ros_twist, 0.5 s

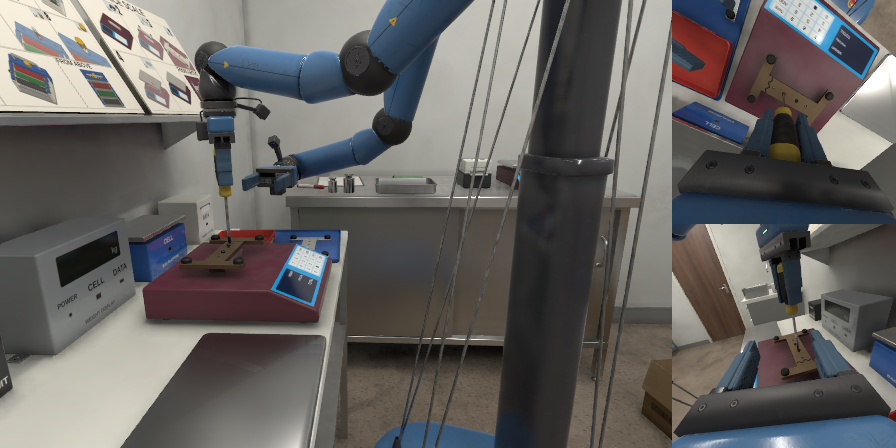R 472 -252 211, 40 91 -6, 91 -40 0, 70. L 544 -135 245, -1 0 -100, -11 99 0, 31. Base. Camera 463 740 363, -16 -96 -25, -99 17 -1

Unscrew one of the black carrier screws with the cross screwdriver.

right_twist: {linear: {x: 0.000, y: 0.000, z: 0.000}, angular: {x: 0.00, y: 0.00, z: 0.00}}
right_gripper: {position: 0.070}
left_twist: {linear: {x: 0.005, y: -0.004, z: 0.000}, angular: {x: -0.01, y: 0.00, z: 1.99}}
left_gripper: {position: 0.000}
cmd_vel: {linear: {x: 0.000, y: 0.000}, angular: {z: 0.000}}
